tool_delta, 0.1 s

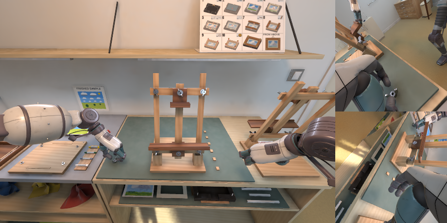R 383 441 370, 44 78 45, -89 31 33, 78, tips 21 9 153, 34 107 155, 9 107 154. L -274 568 483, -1 100 0, -97 -1 25, 14, tips 24 -34 133, 26 -83 135, 8 -54 93. Base. Head 0 30. Camera 1444, 0 50 87, 100 0 0

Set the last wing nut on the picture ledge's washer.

R500500501t500500500i500500500m500500500 L500500513500500500499t500500500i500500500m500500500 B500500500
